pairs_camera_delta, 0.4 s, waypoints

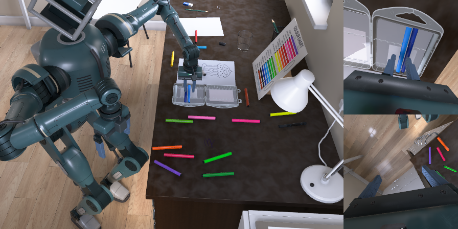R -179 86 1163, -2 72 70, 55 -57 61, 110. L 85 -123 1786, 0 72 69, -100 -5 4, 27. Base. Camera 1937, 1 -72 -70

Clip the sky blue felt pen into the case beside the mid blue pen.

L: position x=+1 y=-24 z=-8 rotation rx=+0.0 ry=+1.6 rz=+1.6
